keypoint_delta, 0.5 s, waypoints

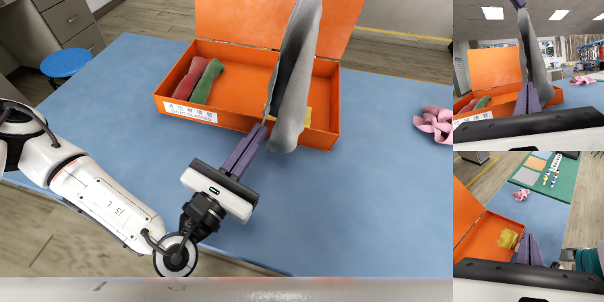R 98 86 308, 60 80 -1, -3 0 -100, 2. L 64 321 270, 54 -11 83, 84 0 -55, 2. Base. Head 0 55. Camera 460, 0 82 57, 100 0 0

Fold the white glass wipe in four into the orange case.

R500500500500501495500501504 L498498500498504503505504498 B500500500
